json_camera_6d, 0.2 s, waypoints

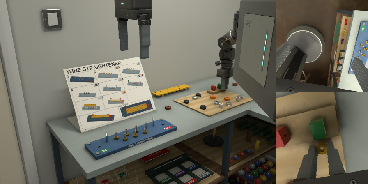R 528 -28 1578, 3 94 34, 83 -21 52, 18. L -11 -105 632, 3 94 34, -43 -29 85, 110. Base. Camera 554, -3 -94 -33
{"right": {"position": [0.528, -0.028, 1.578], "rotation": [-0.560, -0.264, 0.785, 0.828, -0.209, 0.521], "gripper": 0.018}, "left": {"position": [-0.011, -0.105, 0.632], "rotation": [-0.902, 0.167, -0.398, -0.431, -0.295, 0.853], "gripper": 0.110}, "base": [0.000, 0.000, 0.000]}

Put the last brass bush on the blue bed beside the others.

{"right": {"position": [0.498, -0.068, 1.534], "rotation": [-0.560, -0.265, 0.785, 0.828, -0.209, 0.521], "gripper": 0.010}, "left": {"position": [-0.011, -0.105, 0.632], "rotation": [-0.903, 0.166, -0.395, -0.428, -0.292, 0.855], "gripper": 0.110}, "base": [0.000, 0.000, -0.001]}
